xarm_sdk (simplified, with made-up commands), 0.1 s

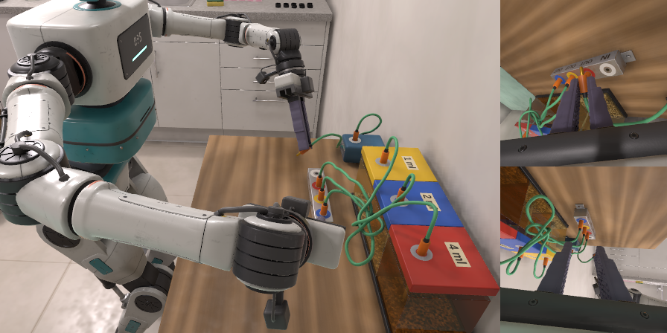R 535 -401 177, 21 79 -57, -97 26 0, 36. L 550 -62 110, 24 -57 -78, 39 80 -46, 12. Base. Camera 482 -857 603, -7 81 -58, 100 9 1
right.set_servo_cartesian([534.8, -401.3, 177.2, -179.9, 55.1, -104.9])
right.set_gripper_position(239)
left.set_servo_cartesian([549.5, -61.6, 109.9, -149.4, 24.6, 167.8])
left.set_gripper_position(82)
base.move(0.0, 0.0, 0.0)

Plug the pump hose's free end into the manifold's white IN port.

left.set_servo_cartesian([560.1, -61.0, 109.9, -152.2, 38.2, 161.3])
left.set_gripper_position(0)
base.move(0.1, 0.1, 0.0)
